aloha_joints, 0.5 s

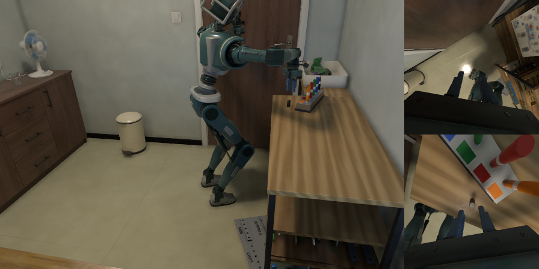R joints 118 77 -123 125 -88 82 33, 353 -330 908, 0 0 -100, 21 -98 0, 32. L joints 68 89 -35 126 -74 114 60, 301 381 1067, 8 3 -100, 34 -94 0, 36. Torso joints 352. Base. Camera -571 -1809 1486, 22 86 -45, 96 -27 -5
[1.182, 1.551, -0.613, 2.197, -1.299, 1.981, 1.041, 0.33, 2.062, 1.349, -2.152, 2.174, -1.543, 1.426, 0.578, 0.29, 0.352, 0.000, 0.000, 0.000]

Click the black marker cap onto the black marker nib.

[1.179, 1.553, -0.615, 2.199, -1.301, 1.976, 1.040, 0.33, 1.958, 1.368, -2.143, 2.189, -1.620, 1.374, 0.563, 0.29, 0.354, 0.000, 0.000, 0.000]
